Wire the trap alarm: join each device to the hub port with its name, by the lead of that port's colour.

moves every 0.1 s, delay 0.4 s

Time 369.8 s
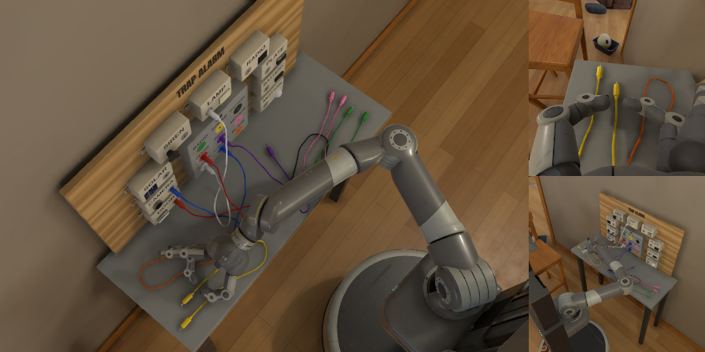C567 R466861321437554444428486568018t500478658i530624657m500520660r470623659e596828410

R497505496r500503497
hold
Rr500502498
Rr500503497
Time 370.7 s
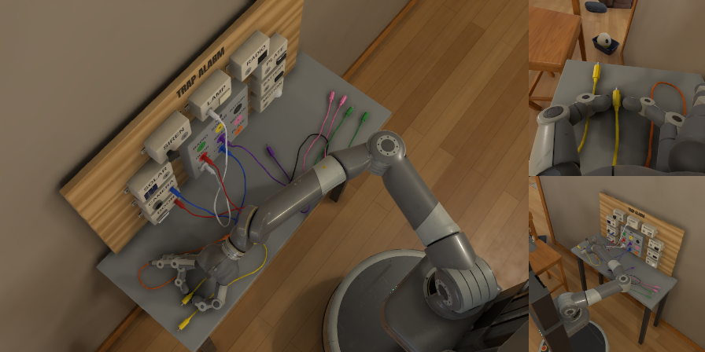C567 R461867317437554444428485568018t500478658i530624657m500520660r470625657e589831406

Rt500505500m500495500r500499500
Rt500504500m500495500
Rt500504500m500495500
Rt500504500m500495500r500501499
Rt500500499m500499499
Rt500505497i500497503m500491495r500499501
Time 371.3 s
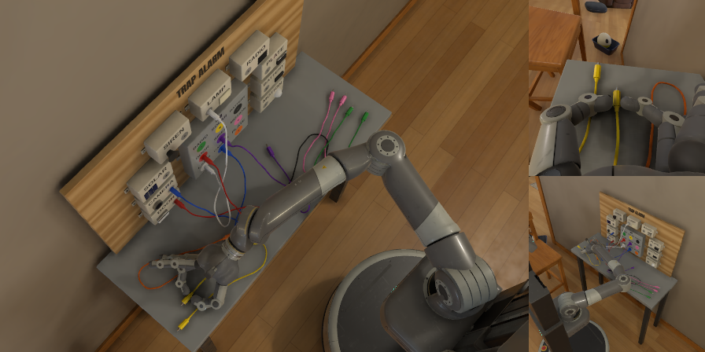C567 R461867317437554444428485568010t500482658i530624657m500515660r470624657e589830406

Rt500509494i500493506m500484490r500495504
Rt500513493i500493506m500480488r500491507
Ri500492506r500489509
Rt500513492i500492506r500490508
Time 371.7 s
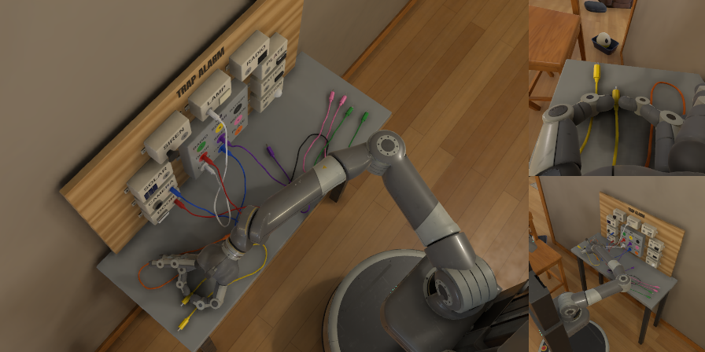C567 R461867317437554445428485568006t500484659i530624657m500513661r470624658e589830406

Ri500492506m500480488r500490507
Ri500492505
Ri500492505r500491506
Ri500492505r500493505
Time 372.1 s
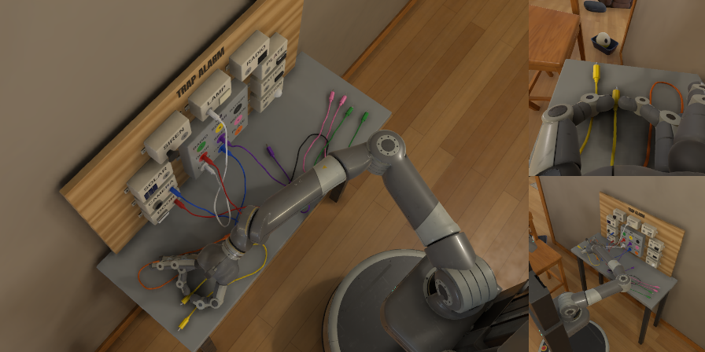C567 R461867317436554445428484568005t500484659i530617663m500512661r470619662e589830406

Ri500492505
R501501497t500515490i500494503m500476484
R501489497497501497500t500519487i500497501m500471479
R503473497497503497500t500520487i500498501
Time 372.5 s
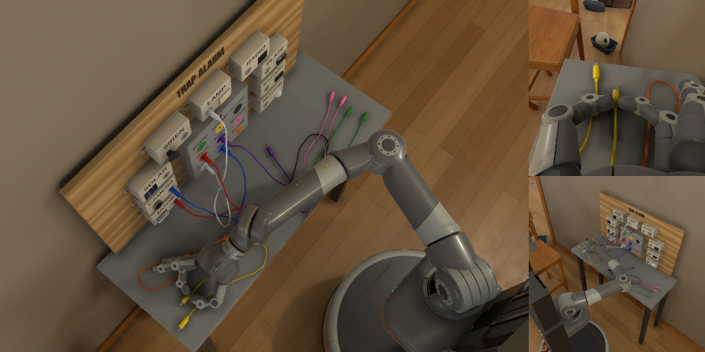C567 R461867317436554446428483568005t500484659i530607670m500512661r470614666e589830406

R507459497498507498500i500497501m500470478e506467499
R511452497498512497500t500520486e511450496
R514454497498516497500i500497501e516436491
R516463497499518497500e517433485
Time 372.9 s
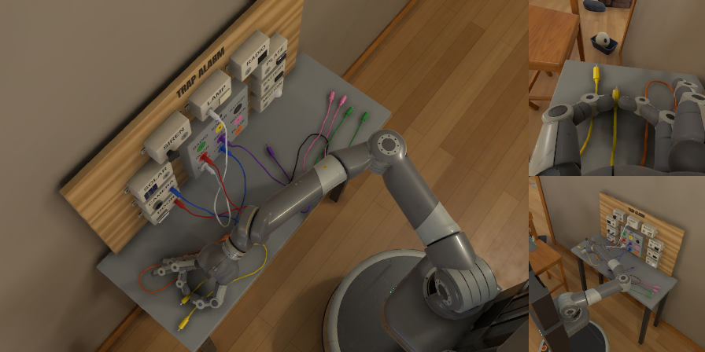C567 R461865317436554446429484568005t500484659i530599675m500512661r470609669e589828406

R516468498500518498500e517437480
R516470499499519498500e518442476
R519472501499521498500e519444472
R522474504499523497500e520446468
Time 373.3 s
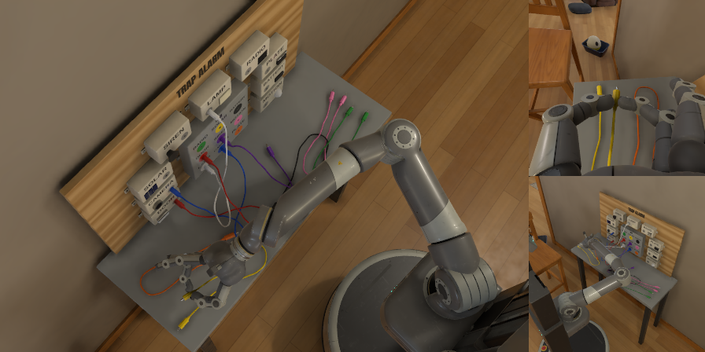C567 R465846316430555456441489580005t500484659i530596676m500512661r470604673e594806404

R524475506499525497500e522447463
R527475512498527498500
R531475518498529498500
R535478526499530498500e535457452
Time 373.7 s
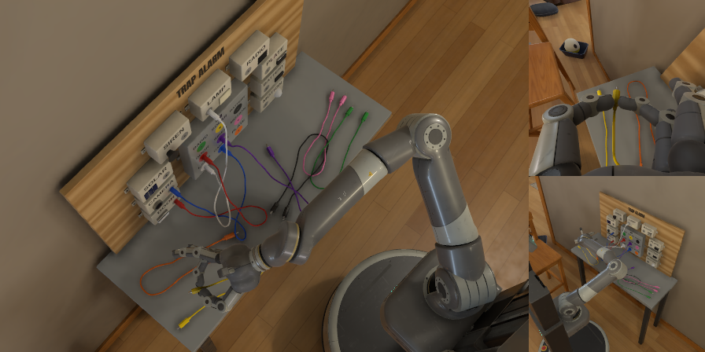C567 R472833316421557478467491594005t500484659i530595676m500512661r470604673e602780394

R538480534499530499500e535468459
R539483544499527500500e535482477
R538486551499523500500e534495495
R534489556499518501500e534505509
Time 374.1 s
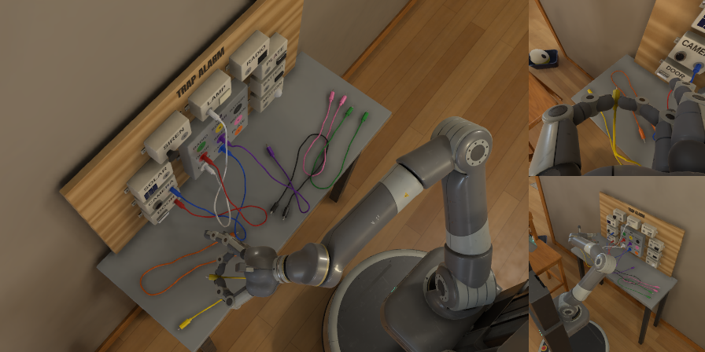C567 R484821322420560508506494600005t500484659i530595676m500512661r470604673e615758376

R531491559499514501500e534511517
R526493563499511501500e533515522
R520496565500509501500e529519524
R507498567500507502500e520520523
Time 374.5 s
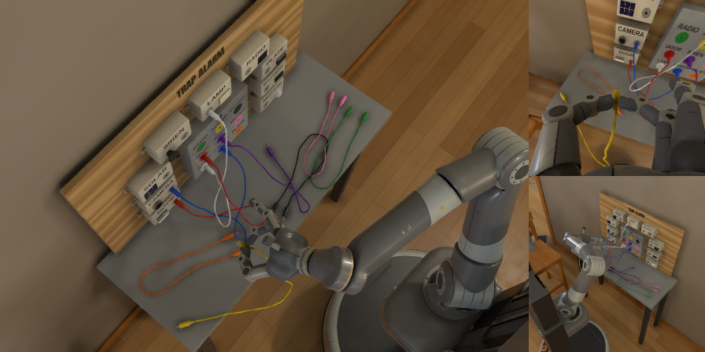C567 R501814341429560537544496590005t500484660i530595676m500512661r470604673e631749367

R495501567500505502500e508519522
R480505563500503501500e492517522
R468508557e478517523
R461509549e470517522
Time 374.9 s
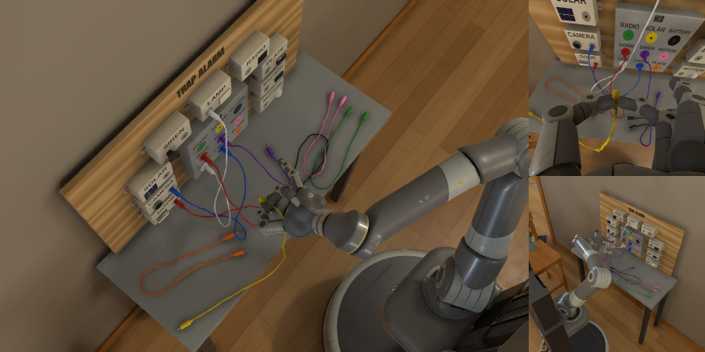C567 R512811368435559548559498581005t500484660i530595676m500512661r470604673e645756377

R460509542500500501500e467517519
R465506531e471514514
R474503522e477511510
R486500511e487507505
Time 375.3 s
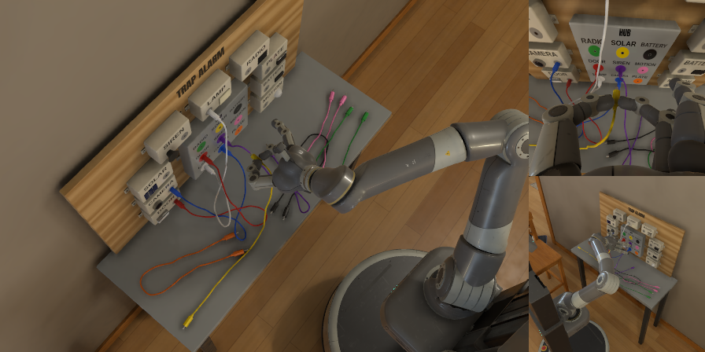C567 R504813396436558551562500578005t500484660i530595676m500512661r470604673e643764387

R495500503e496503502
R499500499
hold
hold
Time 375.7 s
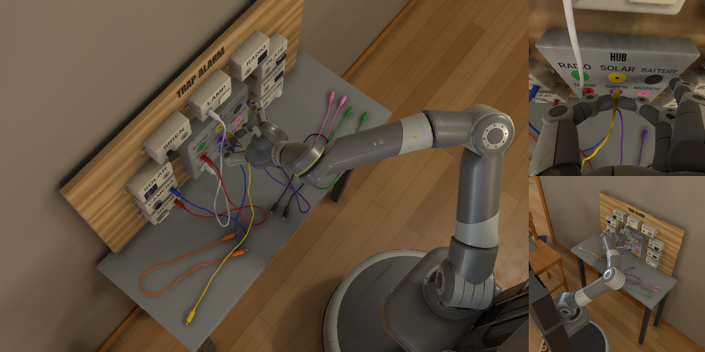C567 R489815410436558551562500578005t500484660i530595676m500512661r470604673e630770393

hold
Rt500521486i500514493r500507496
Ri500517490
Ri500517490r500507495
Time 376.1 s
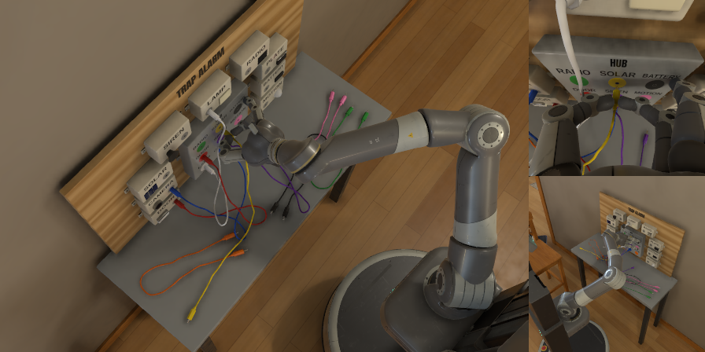C567 R488815411436557551562500578005t500484660i530595676m500512661r470604673e629771394

Ri500516488r500510493
Ri500514489r500511491
Ri500511491r500511491
Rr500510491
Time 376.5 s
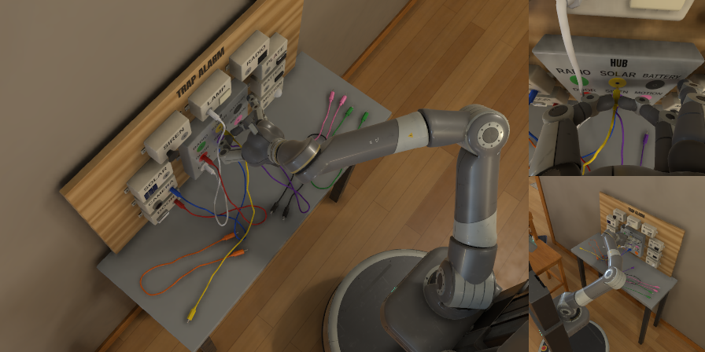C567 R488815411436557551562500578005t500484660i530609669m500512661r470609670e629771394

hold
hold
R500499501501498503500
R499499502501496506500
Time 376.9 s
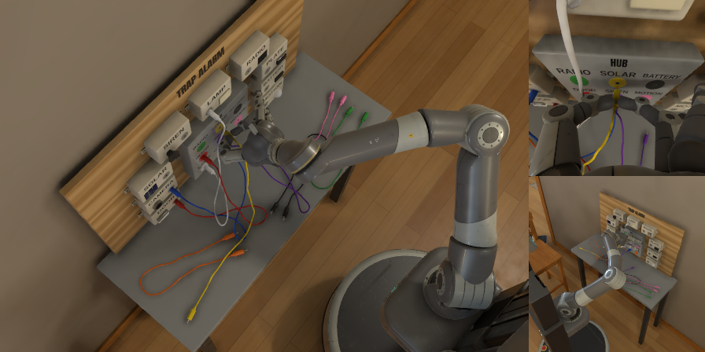C567 R488815411436557551562500578005t500484660i530625656m500512661r470621660e629771394

R499500503500496505500
R498500502
R497500502
R497500502
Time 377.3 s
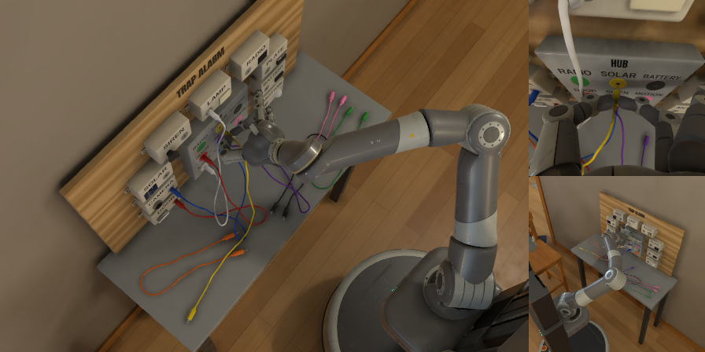C567 R488815411433555550561501579005t500484660i530626655m500512661r470626655e630772395

R497500502
R497500503
R496500504
R496500505
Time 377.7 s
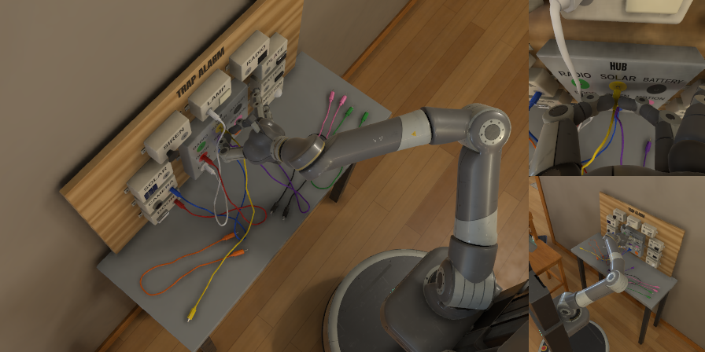C567 R487815412430553548558503581005t500484660i530626655m500512661r470626655e632775397

R496500505
hold
R497501504
R498501504
